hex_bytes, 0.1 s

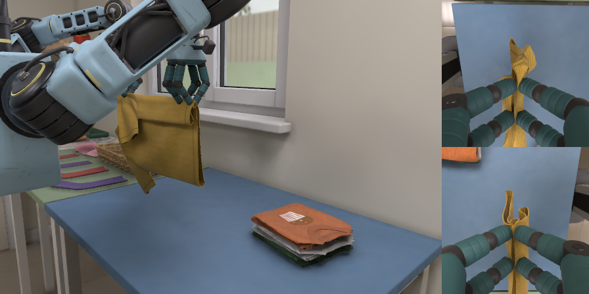R -77 61 812, 0 100 0, -75 0 -66, 0, tips 18 -10 129, 19 6 128, -19 7 128, -19 -9 129. L -282 61 1042, 0 100 -1, 75 0 66, 0, tips 19 10 129, 19 -6 127, -19 -8 128, -19 8 128. Base. Camera 392, 0 21 98, 100 -1 0

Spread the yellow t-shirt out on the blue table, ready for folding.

7FB7F1806800800800FFF8008008008008008008008008008008008007FF81B807800800800FFF800800800800800800800800800800800800800800800
